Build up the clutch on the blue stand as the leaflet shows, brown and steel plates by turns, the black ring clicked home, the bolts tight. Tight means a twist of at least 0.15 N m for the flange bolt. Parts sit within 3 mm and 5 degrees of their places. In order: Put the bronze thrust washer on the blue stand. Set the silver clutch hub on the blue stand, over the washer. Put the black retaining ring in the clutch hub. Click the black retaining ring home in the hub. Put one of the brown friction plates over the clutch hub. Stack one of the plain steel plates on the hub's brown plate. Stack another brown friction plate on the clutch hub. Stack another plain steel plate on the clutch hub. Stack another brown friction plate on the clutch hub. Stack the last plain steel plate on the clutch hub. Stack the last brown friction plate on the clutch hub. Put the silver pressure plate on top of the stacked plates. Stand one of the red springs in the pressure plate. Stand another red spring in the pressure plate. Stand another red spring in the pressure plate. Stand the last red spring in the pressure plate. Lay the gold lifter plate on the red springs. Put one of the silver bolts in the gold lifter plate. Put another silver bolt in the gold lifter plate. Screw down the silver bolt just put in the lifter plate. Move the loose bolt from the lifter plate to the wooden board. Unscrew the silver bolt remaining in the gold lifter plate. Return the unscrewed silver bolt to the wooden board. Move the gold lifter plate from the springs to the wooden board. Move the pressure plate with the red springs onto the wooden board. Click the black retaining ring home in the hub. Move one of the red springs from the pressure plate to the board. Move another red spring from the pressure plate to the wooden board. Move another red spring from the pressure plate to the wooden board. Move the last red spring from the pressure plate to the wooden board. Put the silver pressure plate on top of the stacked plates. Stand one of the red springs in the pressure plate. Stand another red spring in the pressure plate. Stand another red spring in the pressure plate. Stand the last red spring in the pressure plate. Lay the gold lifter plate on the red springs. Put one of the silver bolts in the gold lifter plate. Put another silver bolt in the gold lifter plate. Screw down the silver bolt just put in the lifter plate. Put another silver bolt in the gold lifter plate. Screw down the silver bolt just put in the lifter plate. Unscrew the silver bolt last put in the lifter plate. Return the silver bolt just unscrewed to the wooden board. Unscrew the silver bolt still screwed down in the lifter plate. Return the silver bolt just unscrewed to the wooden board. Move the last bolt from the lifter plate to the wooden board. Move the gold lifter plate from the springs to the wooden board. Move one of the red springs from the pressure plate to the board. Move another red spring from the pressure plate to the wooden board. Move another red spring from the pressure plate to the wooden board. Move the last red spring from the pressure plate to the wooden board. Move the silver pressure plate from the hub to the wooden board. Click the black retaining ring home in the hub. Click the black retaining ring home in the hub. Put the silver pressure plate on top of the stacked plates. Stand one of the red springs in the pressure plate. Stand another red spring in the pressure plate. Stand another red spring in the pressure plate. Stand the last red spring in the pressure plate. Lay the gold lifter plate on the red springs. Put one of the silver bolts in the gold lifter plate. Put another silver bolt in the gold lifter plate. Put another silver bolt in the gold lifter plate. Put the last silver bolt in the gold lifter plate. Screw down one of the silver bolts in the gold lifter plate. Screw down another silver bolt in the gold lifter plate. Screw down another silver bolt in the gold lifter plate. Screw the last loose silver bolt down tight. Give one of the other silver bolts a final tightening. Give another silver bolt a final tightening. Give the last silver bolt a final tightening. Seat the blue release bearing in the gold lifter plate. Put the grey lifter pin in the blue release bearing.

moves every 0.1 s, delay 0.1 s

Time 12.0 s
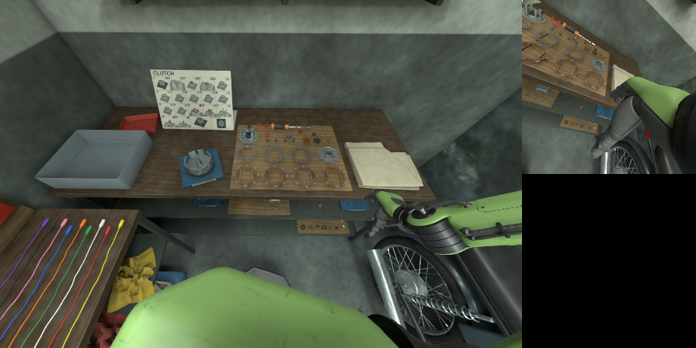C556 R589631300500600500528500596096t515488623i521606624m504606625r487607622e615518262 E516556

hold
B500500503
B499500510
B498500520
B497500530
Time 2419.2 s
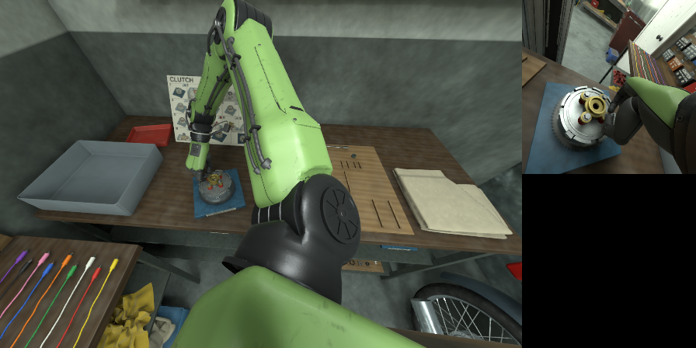C552 R453630347500600502469502405000t518536606i519556608m507545564r490541556e496525349 E434552

R500500501498517500500
R500500501497516500500
R500500501497516500500
R500500501496517500500
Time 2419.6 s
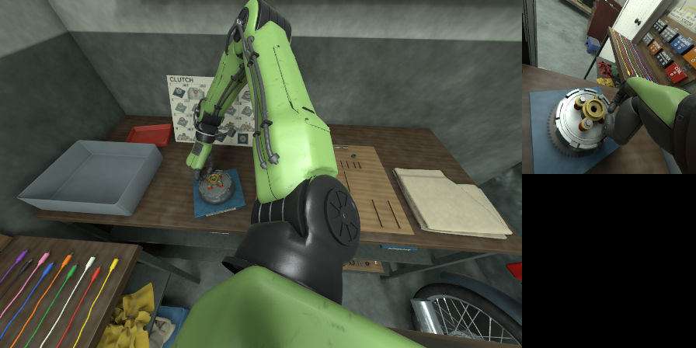C552 R453630348500600499446499416000t518536606i519556608m507545563r490543555e505527351 E434552

R501500501495517499500
R500500501495516499500
R500500501494516499500
R501500501494515499500t500505498i501494497
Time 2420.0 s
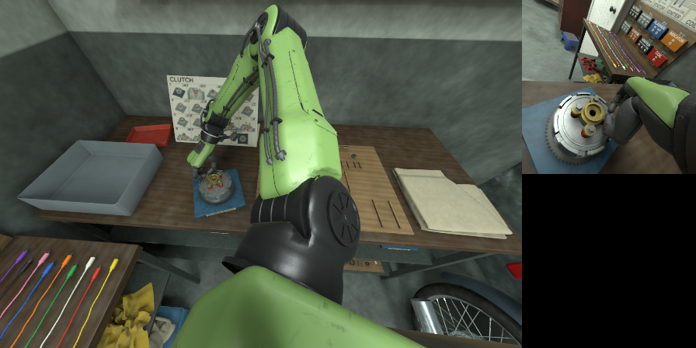C552 R453630348500600492427495432000t518536606i518556608m507545563r490543555e512529353 E434552

R500500501496509499500t500502499i500498499
Rt500499500i500501500
Rt500497500i500502500
Rt500496501i499504500
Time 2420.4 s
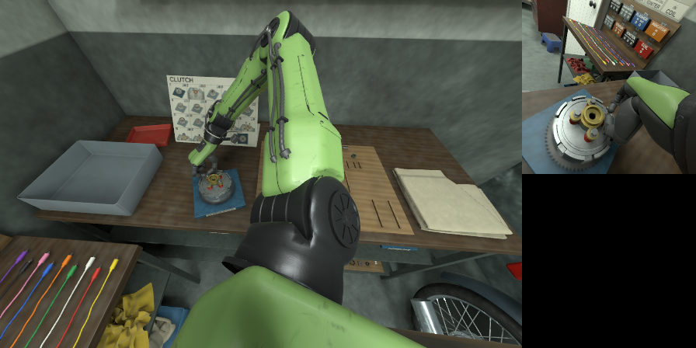C552 R453630348500599487418493444000t518536606i518556608m507545563r490543555e516531353 E434552

Rt500498500i499505500m500499503r500499503
Rt500499500m500499507r500497506
Rm500499508r500497507
Rm500500506r500498506
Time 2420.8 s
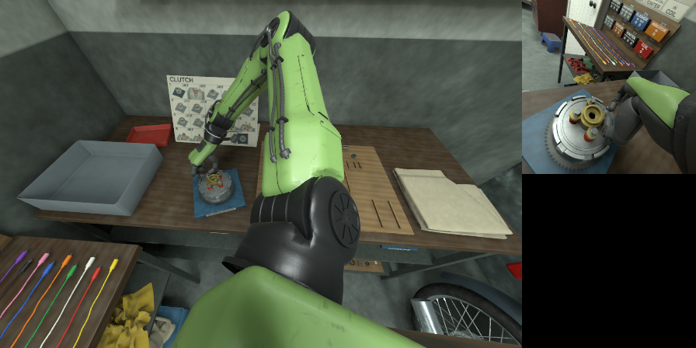C552 R453630348500599487418493444005t518533606i518561608m507544566r490542558e516531353 E434552

Rm500500505r500500505
Ri500499500m500500502r500500503
Rm500500502
hold
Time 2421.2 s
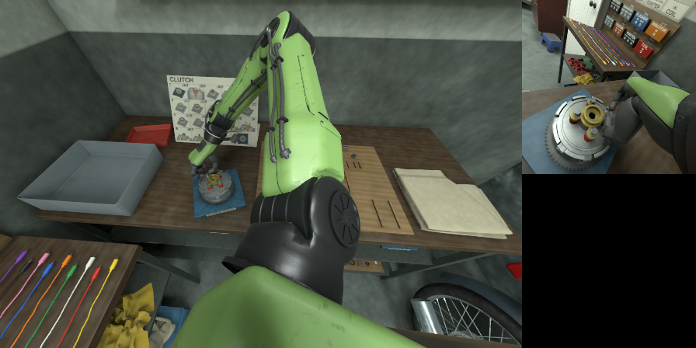C552 R453630348500599487418493444005t518533606i518562608m507543573r490540566e516531353 E434552

R500500500501499500500
R500500499503493501500
R500500499505487502500
R500500499506484502500
R500500499505484501500
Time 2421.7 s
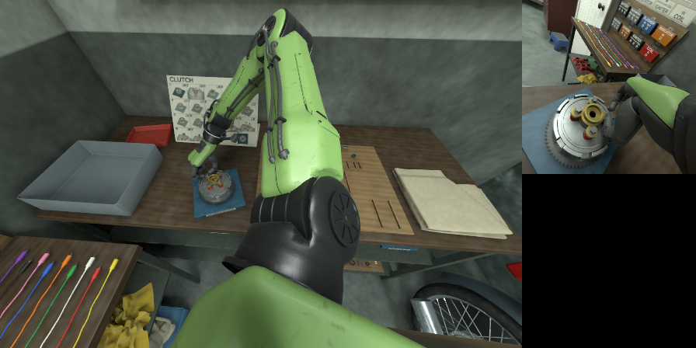C552 R453630348500600491424494436005t518533606i518561608m507543574r490540566e514530353 E434552

R500500498505484500500
R500500498504483500500
R500499499504483500500
R500499499503484500500
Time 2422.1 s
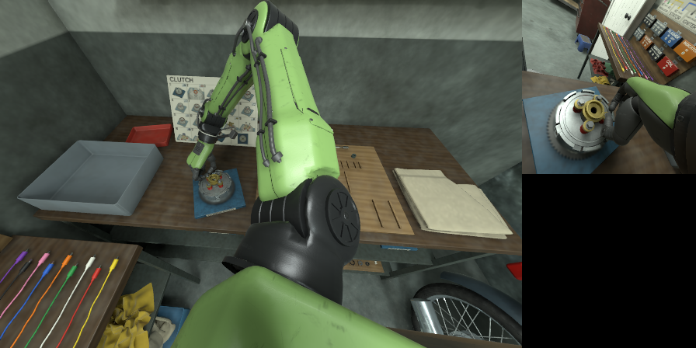C552 R453630347500600498442498418005t518533606i518561608m507543574r490540566e506527352 E434552

R500500499502484500500
R500500499502483500500
R500500499501483500500
R500500499500484500500
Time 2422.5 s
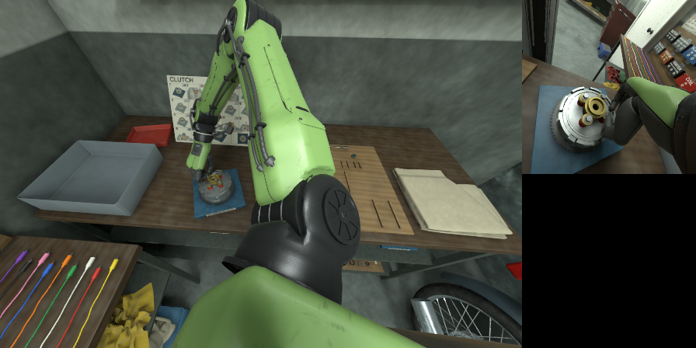C552 R453630347500600502464501407005t518533606i518561608m507543574r490540566e498525350 E434552

R500500500500484500500
R500500500499483499500
R500500499498483499500
R500500499498485500500
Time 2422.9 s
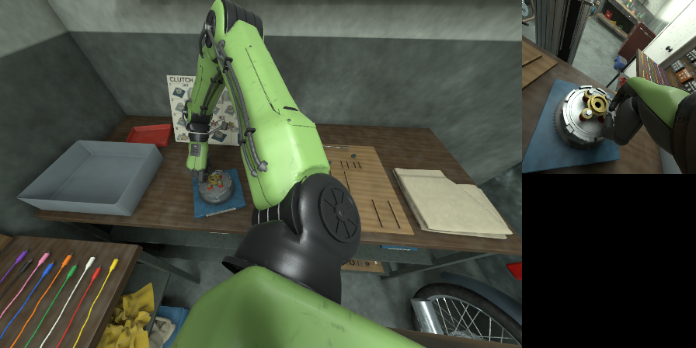C552 R453630347500600501489501401005t518533606i518561608m507543574r490540566e490526348 E434552

R500500500498491500500
hold
hold
R500500500500500500500t500504501i501495500
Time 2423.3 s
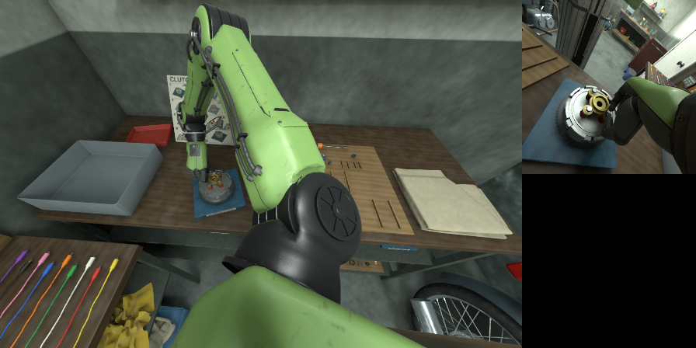C552 R453630347500600499503499400005t518533606i518561608m507543574r490540566e485527346 E434552

hold
Rt500504500i501494499
Ri500494500
Rt500499499i500498499
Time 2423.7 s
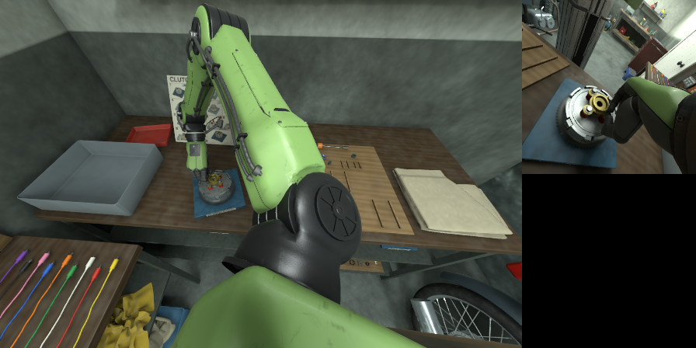C552 R453630347500600499504499400000t518536607i519557608m507543574r490540566e485527346 E434552

Rt501502498i501496497m500500499r500500499
Rt501503497i501496496m500500497r500500497
Rt500506497i501493496
R500500500500501500500t500506498m500500497r500500497
R500499500501507500500i501492496m500500497r500500497
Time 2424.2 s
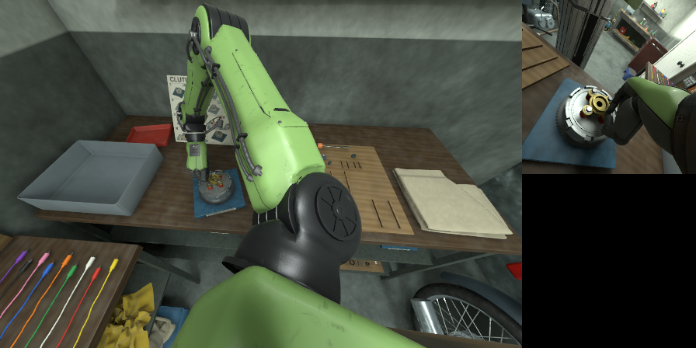C552 R453630347500600499504499400000t518535606i518556608m507543571r490540563e485527346 E434552

R500500500502513500500t501507497i502491496m500500497
R500500501502515500500t501508496i502491495m500500497r500500497
R500500501502516501500m500500497r500501497
R500500501501516501500
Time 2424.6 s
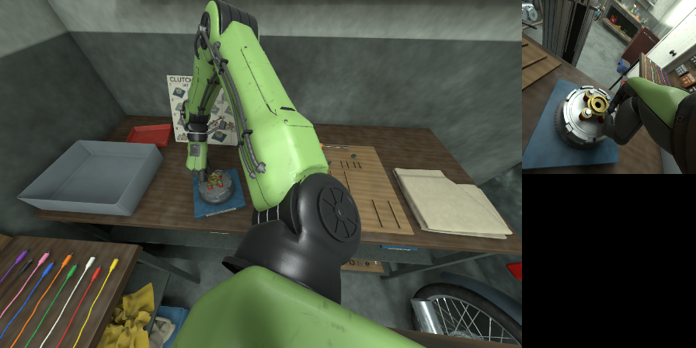C552 R453630347500600501488501401000t518536606i519556609m507543568r490540560e490526348 E434552

R500500501500516500500m500500497r500501498
R500500501499516500500
R500500501499516500500
R500500501498516500500m500501499r500501499
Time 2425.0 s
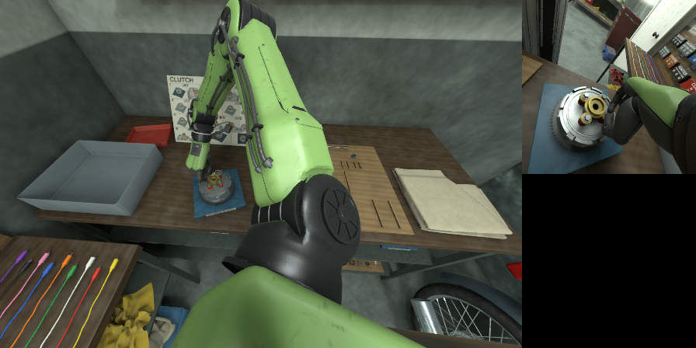C552 R453630347500600502464502407000t518536606i519556609m507544564r490541557e498525350 E434552

R500500501498516500500t500506497m500501499
R500500501497516500500t500507496m500501499
R500500501497515500500t500505498i501493496r500501499
R500500501496515500500t500506497i501492495
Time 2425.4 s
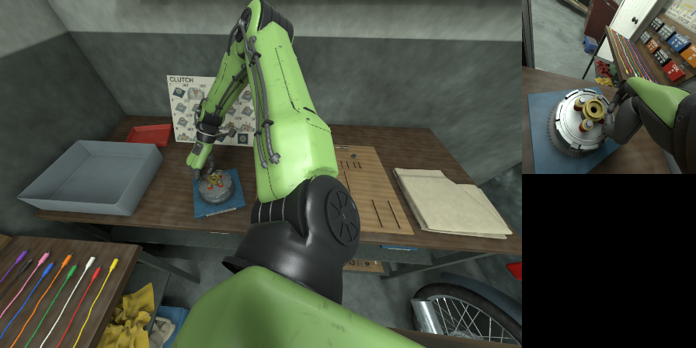C552 R453630348500600498443499418000t518536606i519556609m507544563r490542556e506527352 E434552

R500500501495516500500t499503499i500495497
R500500501495516499500m500500501r500500501
R500501502495514499500t500502499i501496498
R500501501497509500500t500501499i500499499r500500501
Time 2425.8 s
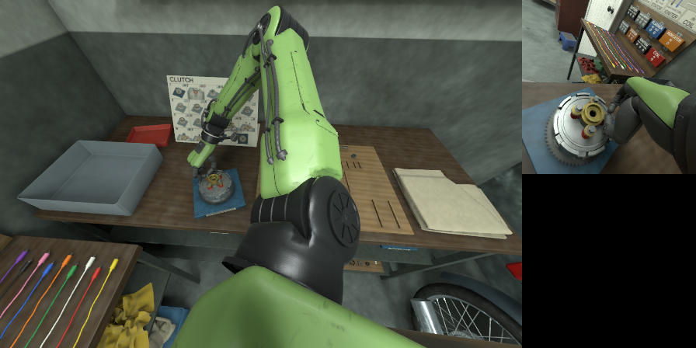C552 R453630348500600492425494434000t518535606i518556609m507545563r490543556e513530353 E434552

Rt500499500i500501500m500500499r500500499
Rt501498500i500503500m500500499
Rt501496500i500504500
hold
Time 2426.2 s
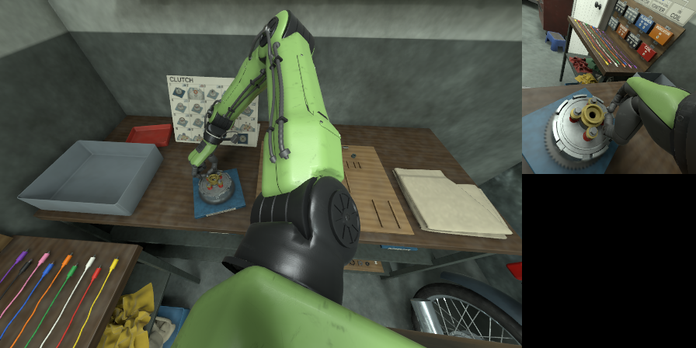C552 R453630348499599489420493440001t518535606i518557608m507545563r490543556e516531353 E434552

Rt499499500i499504500m500499505r500498504
Rm500499506r500497506
Ri500501499m500500506r500498508
Rm499500506
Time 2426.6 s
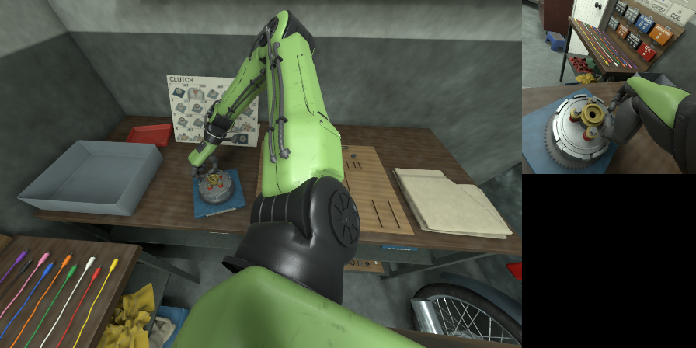C552 R453630348499599489420493440005t518532606i518562608m507544567r490541559e516531353 E434552

Rm499500505r500500504
Rr500500503
Rm500500502
R500499500500499500500
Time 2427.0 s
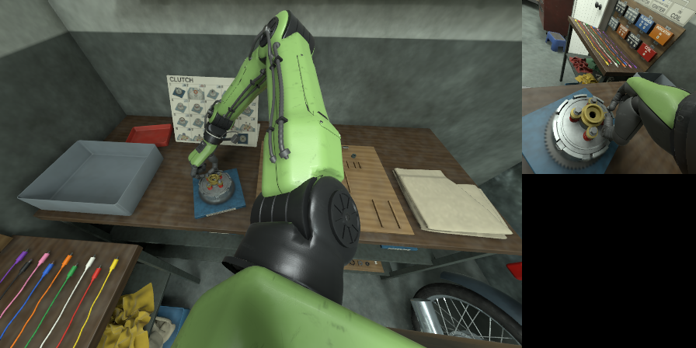C552 R453630348499599489420493440005t517533606i518562608m506543573r490540565e516531353 E434552

R500499500502493500500
R500500499505487500500
R499500498505485500500
R499500499505485500500
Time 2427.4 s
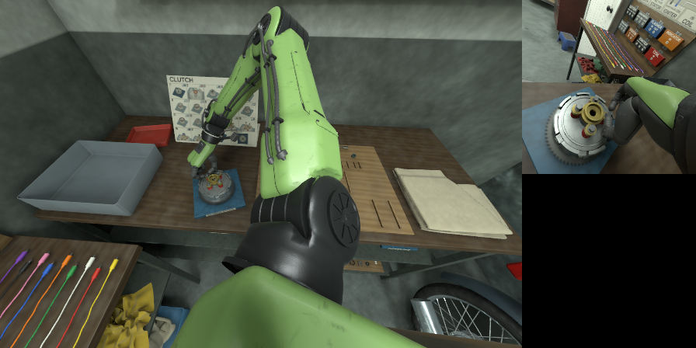C552 R453630348500600493429495430005t517533606i518562608m506543574r490540566e513529353 E434552

R500500499504484500500
R500500499504484500500
R500500499503484500500
R500499499502484500500
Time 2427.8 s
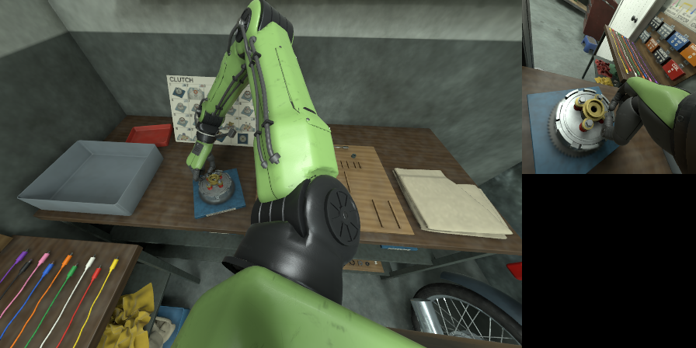C552 R453630348501600500447500415005t517533606i518562608m506543574r490540566e505527351 E434552

R500499499502484500500
R500500499501484500500
R500500499501485500500
R500500500500485500500
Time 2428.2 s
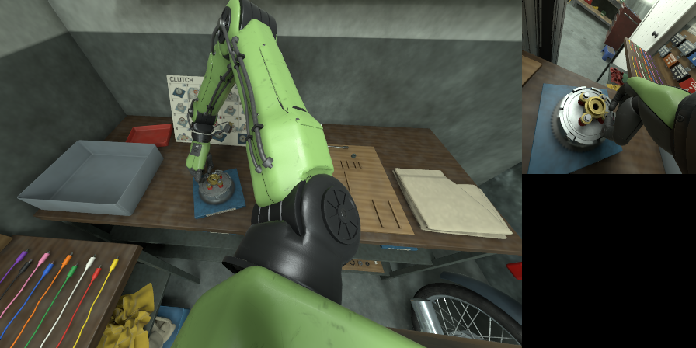C552 R453630347500600502469502405005t517533606i518562608m506543574r490540566e497525350 E434552

R500500500499484499500
R500500499499484499500
R500500499498484500500
R500500499497485500500
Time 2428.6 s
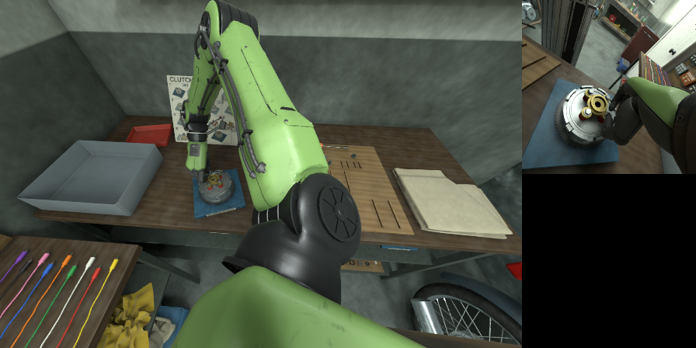C552 R453630347500600501493501400005t517533606i518562608m506543574r490540566e489526347 E434552

R500500500498491500500
hold
hold
Rt500504500i500496500
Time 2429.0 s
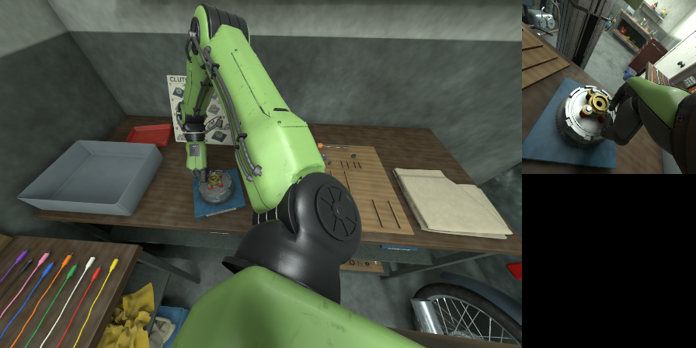C552 R453630347500600499504499400005t517533606i518562608m506543574r490540566e485527346 E434552

Rt500505500
Ri500495500
Ri500495500
Rt500497500i501495500
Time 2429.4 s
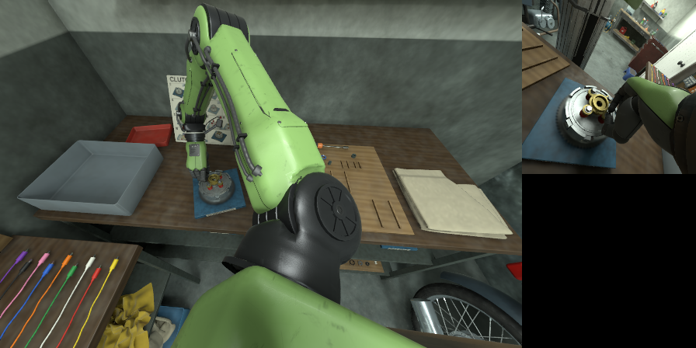C552 R453630347500600499504499400000t517536607i518557608m506543574r490540566e485527346 E434552

Rt500498499i500499499
R500500500t501502497i501497497m500500498r500500498
R500500500500500500500t501506497i501495496m500500497r500500497
Rt501506497i501494496m500500497r500500497
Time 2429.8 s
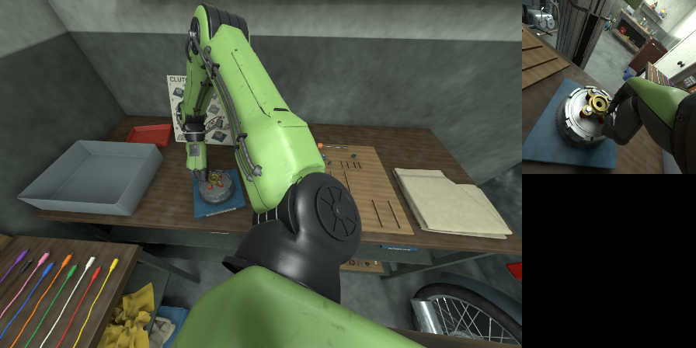C552 R453630347500600499504499400000t518535605i519556608m506543573r490540565e485527346 E434552

Rt500507497i501492496m500500497r500500497
Rm500500497r500500497
Rm500500497r500500497
R500500500500501500500m500500497r500500497
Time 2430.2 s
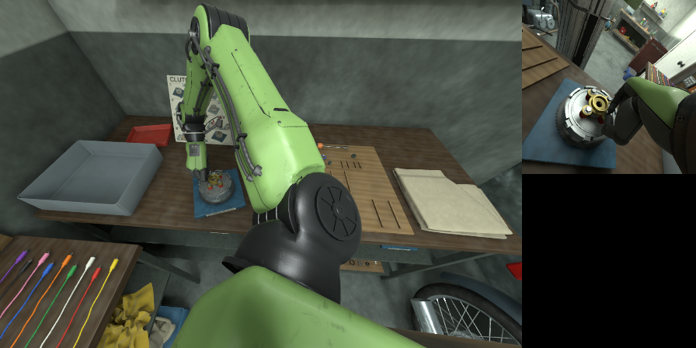C552 R453630347500600499504499400000t518535606i519556608m506544569r490540561e485527346 E434552

R500500501501507500500m500500497r500501497
R500500501502513500500
R500500501502516500500m500500497r500501498
R500500501502517500500
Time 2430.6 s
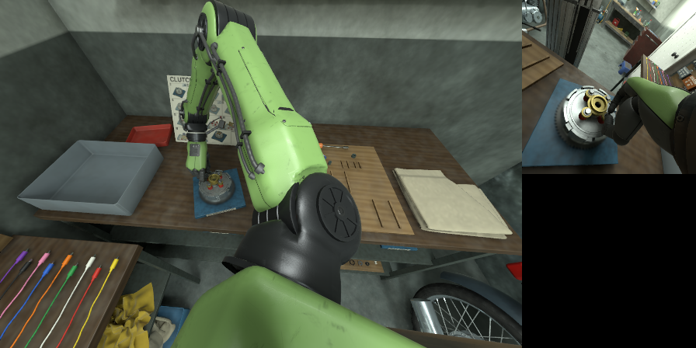C552 R453630347501600501491501400000t518535606i519556608m506544566r490541558e488526347 E434552

R500500501501517500500
R500500501500517501500m500501499r500501499
R500500501499517501500
R500500501499517500500
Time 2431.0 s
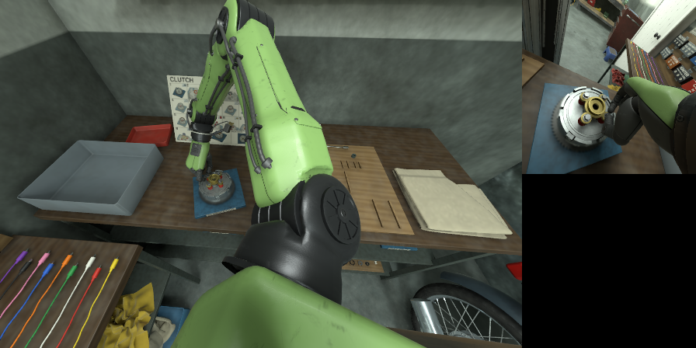C552 R453630347500600502466502406000t518535606i519556608m506544563r490542556e496525349 E434552

R500500501498517500500
R500500501497517500500
R501500501497517500500
R500500501496517500500
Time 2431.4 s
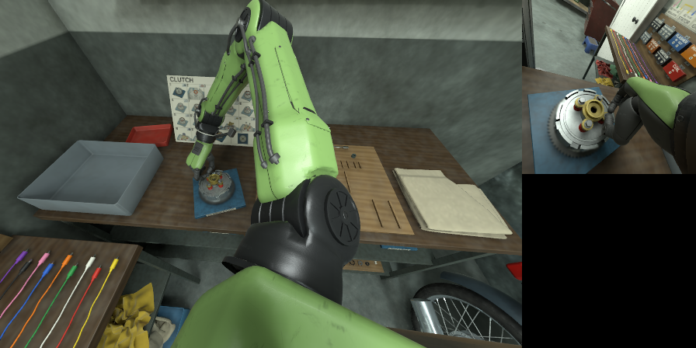C552 R453630348501600498443499418000t518536606i519556608m506545563r490543556e504527351 E434552

R500500501495516500500
R500500501495516499500
R500500501494516499500
R501500502494515499500t500505498i501494497
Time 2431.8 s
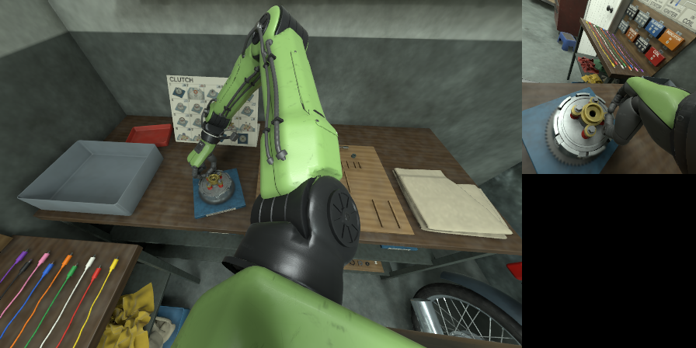C552 R453630348500600491425494434000t517536606i519556608m506545563r490543556e512529353 E434552

R501500501496509499500t500502499i500498499
Rt500499500i500501500
R500500500500501500500t500497500i500502500
Rt500496501i499504500
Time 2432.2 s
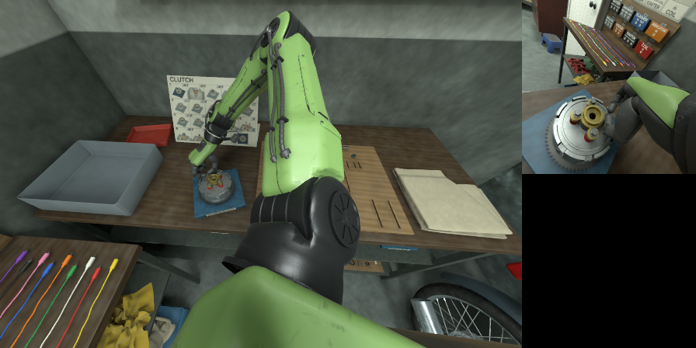C552 R453630348500599486418492444000t517536606i518557608m506545563r490543556e517531354 E434552

R500500500t500498501i499504500m500499502r500499502
Rm500499506r500499505
Rr500498506
Rm500500506r500499506
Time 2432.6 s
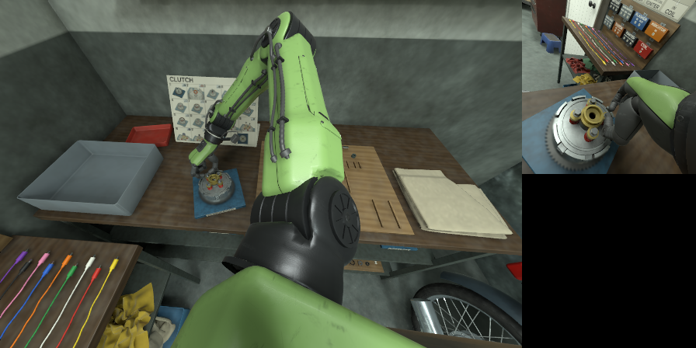C552 R453630348500599486417492444004t517533607i518561608m506543567r490541559e517531354 E434552

Rt500499500m500500505r500499505
Rm500500505
Rm500500502
Rm500500502r500500501
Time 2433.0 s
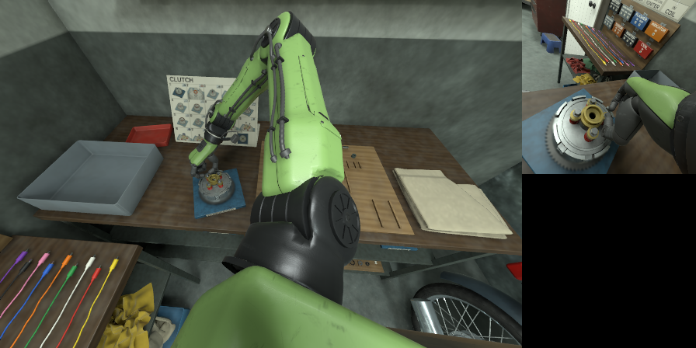C552 R453630348500599486417492444005t517532607i518561608m506543573r490540565e517531353 E434552

R500500500501499500500
R500500499503493501500
R500499499505487502500
R500499499506484501500
R500500498506483501500
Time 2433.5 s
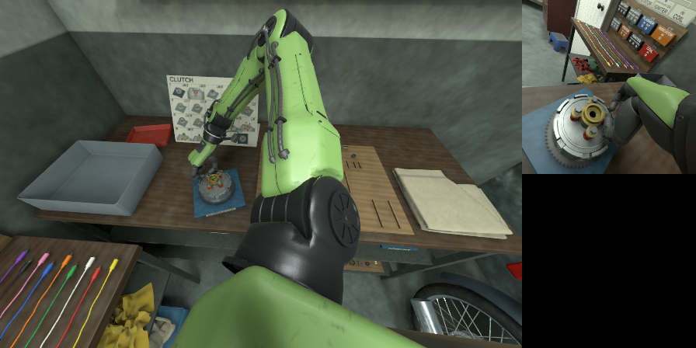C552 R453630348500600490424493436005t517532607i518561608m506543574r490540566e514530353 E434552

R500500498505483501500
R500500499504484500500
R500500499504484500500
R500500499503483500500
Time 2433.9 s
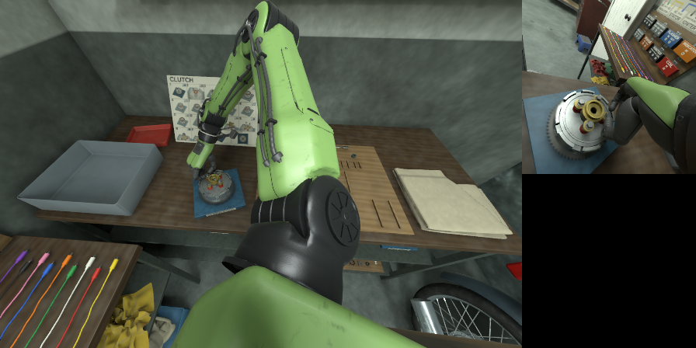C552 R453630348500600498442498419005t517532607i518561608m506543574r490540566e506527352 E434552

R500499499502483500500
R500500499502483500500
R500500499501484500500
R500500499500484499500
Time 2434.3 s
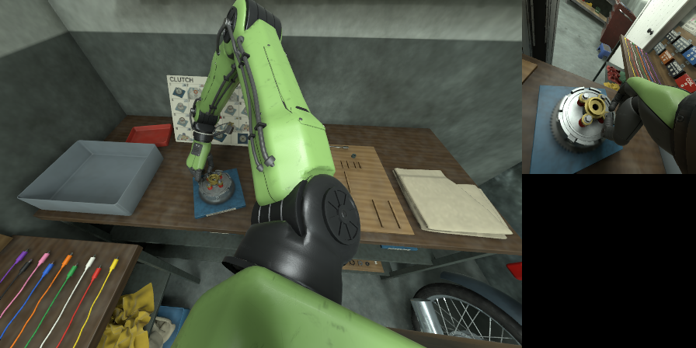C552 R453630347500600501465501406005t517532607i518561608m506543574r490540566e498526350 E434552

R500500499500483499500
R500500500499483500500
R500500500498484500500
R500500499498485500500
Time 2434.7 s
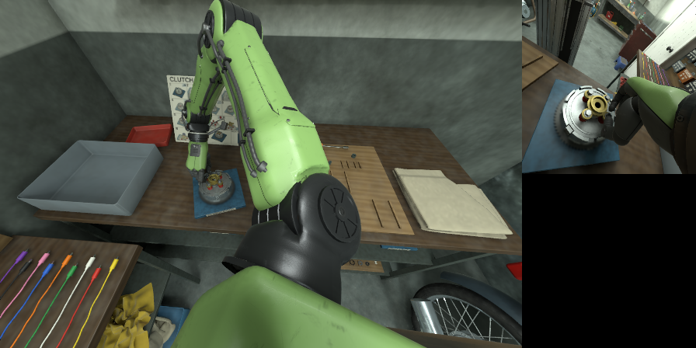C552 R453630347500600501489501401005t517532607i518561608m506543574r490540566e490526348 E434552

R500500499499490500500
hold
hold
Rt500504500i500495500
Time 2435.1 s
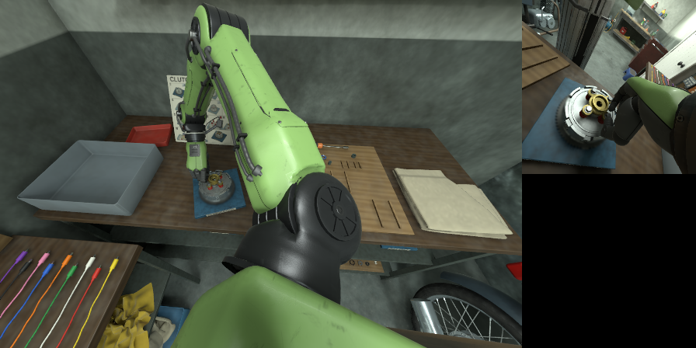C552 R453630347500600499504499400005t517532607i518561608m506543574r490540566e485527346 E434552

Rt500505500i501494500
hold
Rt500498500i501494499
R500500500500500500500t500499499i500498498
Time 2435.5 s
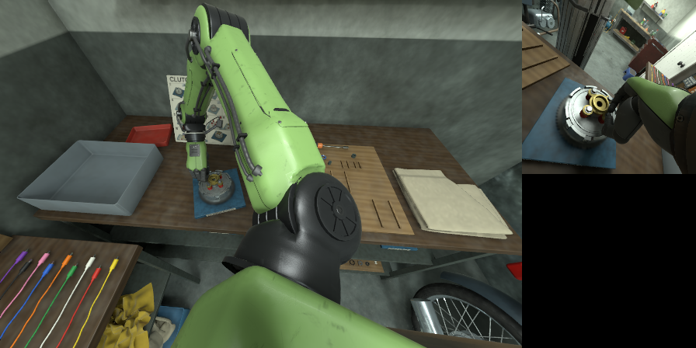C552 R453630347500600499504499400000t517536607i519557609m506543574r490540566e485527346 E434552

Rt501502498i501496497m500500498r500500498
Rt501503498i501496497m500500497r500500497
Rt501505498i501494497m500500497
R500499500500501500500m500500497r500500497
